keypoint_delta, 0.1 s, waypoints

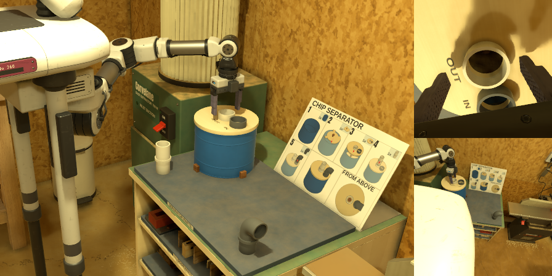R 93 727 1681, 0 100 0, 84 0 54, 88. Base. Camera 963, 2 45 89, 100 -4 0

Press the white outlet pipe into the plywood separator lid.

R453472482501500500502499499 B500500500
